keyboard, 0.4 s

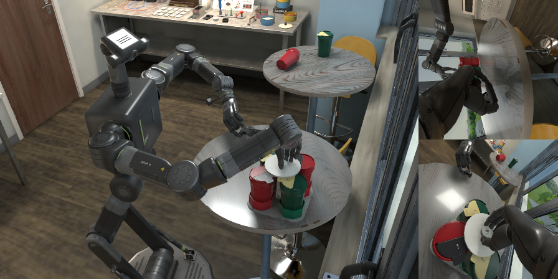R 188 808 979, 1 100 0, 27 -1 96, 25, tips 15 26 124, 21 66 125, 4 67 125, -13 61 122, -27 62 109. L 78 931 1337, 60 74 -30, 37 7 93, 36, tips 15 -10 124, 16 -78 125, 6 -44 64, -10 -41 57, -21 -40 52. Base. Camera 2014, -3 59 81, 100 6 0

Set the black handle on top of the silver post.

R> r7 s2 z16 thumb 0 -8 0 index 0 7 0 middle 0 7 0 ring 0 12 0 little 0 12 0 L> d23 r44 s61 k10 q13 j16 x15 middle 0 -1 -1 ring 0 -1 -1 little -1 -1 -1
